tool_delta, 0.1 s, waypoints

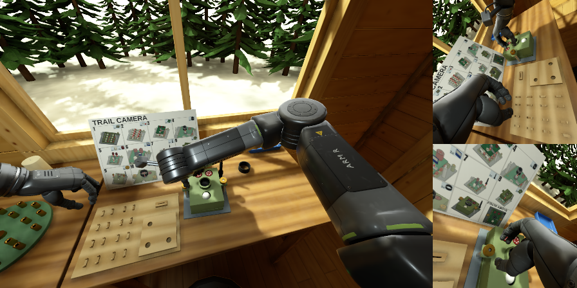R -93 453 333, -1 100 0, 14 0 99, 37, tips 14 21 124, 24 73 126, 6 73 126, -10 40 60, -22 40 56. L -360 393 210, 0 100 0, -73 0 -68, 13, tips 15 -33 125, 24 -61 126, 7 -61 126, -10 -41 66, -22 -39 59. Base. Camera 566, 1 65 76, 100 -1 0

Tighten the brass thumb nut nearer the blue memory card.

R468509492500500443501t500499500i500500500m501500500r500500505l500500502 L500500501500500501499t500500500m500500500r500500499l500500500 B500500500
